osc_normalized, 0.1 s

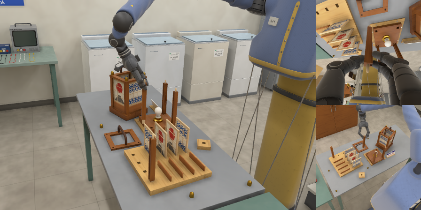R 799 -235 1121, -46 17 -87, -32 -95 -1, 16, tips 0 -20 176, 15 19 177, -15 18 178. Base. Camera 1362 958 1620, -43 -80 -42, -89 46 4

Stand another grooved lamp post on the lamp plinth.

[-0.111, -0.054, -0.026, 0.005, -0.001, 0.112, 0.98, 0.000, 0.000, 0.000, 0.000, 0.000, 0.000, 0.000, 0.000, 0.000, 0.000, 0.000, 0.000]
